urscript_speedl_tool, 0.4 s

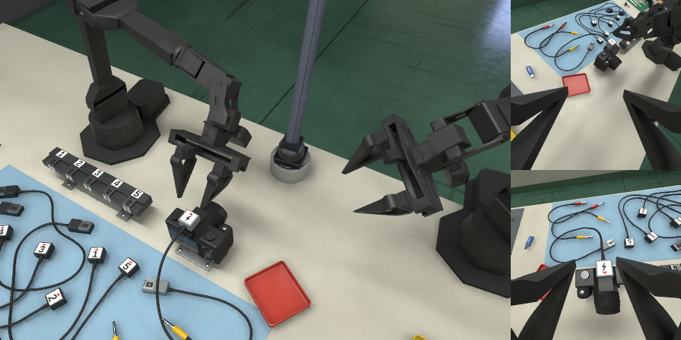R -115 575 440, -31 76 -57, -85 5 53, 48. L 153 491 388, -69 72 5, -16 -21 97, 66. Camera 1623, -1 75 66, 100 1 0

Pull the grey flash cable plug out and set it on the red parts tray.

speedl(in_tool([-0.036, 0.020, 0.080, -0.08, -0.10, -0.12]), a=5) # right
rq_move(69) # right
speedl(in_tool([0.000, 0.000, 0.000, 0.00, 0.00, 0.00]), a=5) # left
rq_move(0) # left
